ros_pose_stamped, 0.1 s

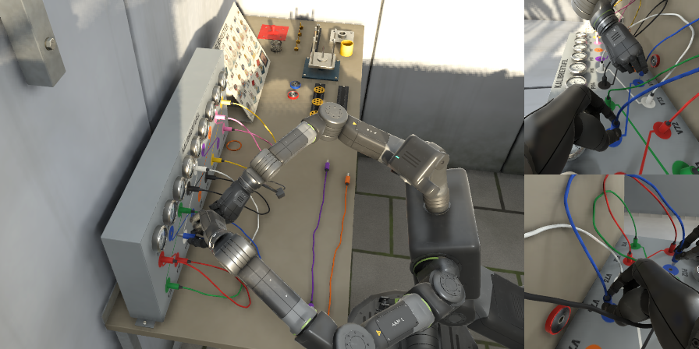R 706 41 75, 77 -6 -64, 2 100 -7, 3, tips 14 34 124, 16 58 126, 7 45 63, -10 43 55, -22 42 51. L 709 202 189, 76 -10 -64, 1 99 -14, 3, tips 14 -34 124, 16 -59 126, 6 -45 62, -10 -43 56, -22 -42 51. Base. Camera 417 936 1182, 11 -70 -71, -99 -16 0
right_pose: {position: {x: 0.7061, y: 0.0407, z: 0.0746}, orientation: {x: -0.006, y: 0.905, z: -0.034, w: 0.424}}
right_gripper: {position: 0.0028}
right_thumb: {thumb_x: 0.0143, thumb_y: 0.0340, thumb_z: 0.1244}
right_index: {index_x: 0.0157, index_y: 0.0584, index_z: 0.1257}
right_middle: {middle_x: 0.0067, middle_y: 0.0452, middle_z: 0.0626}
right_ring: {ring_x: -0.0102, ring_y: 0.0435, ring_z: 0.0555}
right_little: {little_x: -0.0219, little_y: 0.0416, little_z: 0.0505}
left_pose: {position: {x: 0.7088, y: 0.2022, z: 0.1894}, orientation: {x: -0.024, y: 0.905, z: -0.067, w: 0.420}}
left_gripper: {position: 0.0026}
left_thumb: {thumb_x: 0.0137, thumb_y: -0.0344, thumb_z: 0.1244}
left_index: {index_x: 0.0157, index_y: -0.0587, index_z: 0.1260}
left_middle: {middle_x: 0.0065, middle_y: -0.0452, middle_z: 0.0622}
left_ring: {ring_x: -0.0102, ring_y: -0.0429, ring_z: 0.0559}
left_little: {little_x: -0.0219, little_y: -0.0420, little_z: 0.0510}
base: {forward: 0.0000, left: 0.0000, turn_left: 0.000}

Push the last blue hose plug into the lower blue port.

right_pose: {position: {x: 0.7094, y: 0.0411, z: 0.0753}, orientation: {x: -0.011, y: 0.906, z: -0.033, w: 0.421}}
right_gripper: {position: 0.0003}
right_thumb: {thumb_x: 0.0159, thumb_y: 0.0482, thumb_z: 0.1201}
right_index: {index_x: 0.0177, index_y: 0.0443, index_z: 0.1206}
right_middle: {middle_x: 0.0067, middle_y: 0.0453, middle_z: 0.0625}
right_ring: {ring_x: -0.0103, ring_y: 0.0437, ring_z: 0.0551}
right_little: {little_x: -0.0215, little_y: 0.0416, little_z: 0.0506}
left_pose: {position: {x: 0.7123, y: 0.2012, z: 0.1899}, orientation: {x: -0.019, y: 0.907, z: -0.066, w: 0.415}}
left_gripper: {position: 0.0000}
left_thumb: {thumb_x: 0.0161, thumb_y: -0.0484, thumb_z: 0.1201}
left_index: {index_x: 0.0178, index_y: -0.0450, index_z: 0.1216}
left_middle: {middle_x: 0.0064, middle_y: -0.0453, middle_z: 0.0622}
left_ring: {ring_x: -0.0103, ring_y: -0.0431, ring_z: 0.0554}
left_little: {little_x: -0.0215, little_y: -0.0420, little_z: 0.0511}
